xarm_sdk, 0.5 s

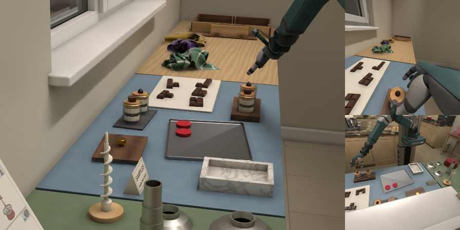R 248 -735 927, 51 -24 -83, -42 -91 1, 41, tips 16 9 118, 15 88 122, 6 43 74. Camera 643 1232 1439, -6 -94 -33, -100 5 4
arm.set_servo_cartesian([247.7, -734.8, 927.5, 179.5, -34.2, -24.5])
arm.set_gripper_position(365)
arm.move_thumb(15.8, 9.4, 117.8)
arm.move_index(14.7, 87.9, 121.8)
arm.move_middle(6.1, 43.5, 73.9)

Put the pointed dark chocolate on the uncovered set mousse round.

arm.set_servo_cartesian([233.4, -672.9, 960.2, 180.2, -33.9, -25.3])
arm.set_gripper_position(418)
arm.move_thumb(15.1, 4.6, 123.1)
arm.move_index(14.9, 89.2, 124.2)
arm.move_middle(6.1, 43.3, 73.8)
